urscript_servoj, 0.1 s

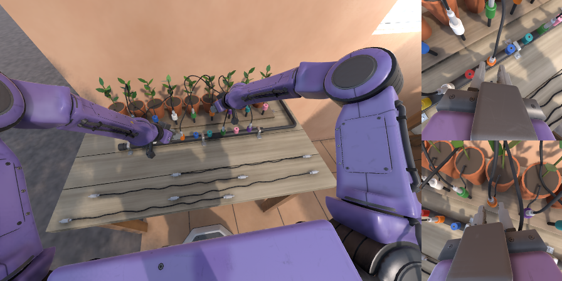R joints 121 17 28 86 -64 -13 30, 677 -122 133, 57 30 -77, 47 -89 0, 30. L joints 132 6 15 108 -61 13 17, 566 87 102, 48 -43 -77, -67 -74 0, 30. Torso joints 773. Base. Camera 123 -11 658, 57 -9 -82, -15 -99 0
servoj([2.1173, 0.3021, 0.4959, 1.5014, -1.1237, -0.2236, 0.5323]) # right
rq_move(173) # right
servoj([2.3081, 0.1011, 0.2623, 1.8854, -1.0708, 0.2261, 0.2962]) # left
rq_move(173) # left
set_torso([0.773])
set_base([0.000, 0.000, 0.0000])

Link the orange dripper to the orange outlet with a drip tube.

servoj([2.1721, 0.3230, 0.4756, 1.5611, -1.1286, -0.2189, 0.5408]) # right
servoj([2.3302, 0.1163, 0.2601, 1.9092, -1.0767, 0.2226, 0.2954]) # left
set_base([0.000, 0.000, -0.0003])
